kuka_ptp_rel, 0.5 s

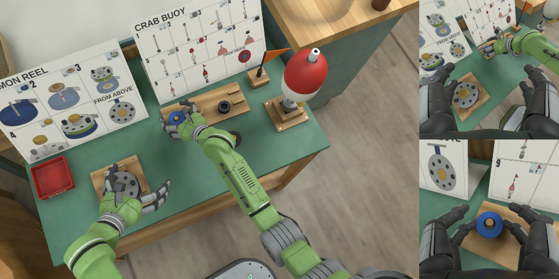R joints -3 9 25 62 27 -48 86, 743 -124 44, 80 20 -56, 24 -97 0, 69, tips 18 -42 147, 18 43 146, -18 33 147, -18 -32 147. L joints 0 -26 73 87 71 -114 97, 537 60 261, 54 -55 -64, -71 -70 0, 124, tips 19 70 147, 18 -70 146, -18 -70 147, -18 70 147. Torso joints 687. Camera 281 -1 1157, 28 -16 -95, -48 -87 0

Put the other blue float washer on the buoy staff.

R: PTP_REL {A1 0.75, A2 -2.60, A3 4.48, A4 3.83, A5 1.15, A6 -6.78, A7 3.25}
R: GRIP(69.7)
R: SET_middle({middle_x 0.0, middle_y -4.0, middle_z -1.0})
R: SET_ring({ring_x 0.0, ring_y 4.4, ring_z -1.1})
L: PTP_REL {A1 -0.01, A2 -0.06, A3 0.02, A4 0.07, A5 0.00, A6 -0.01, A7 0.02}
L: GRIP(124.3)
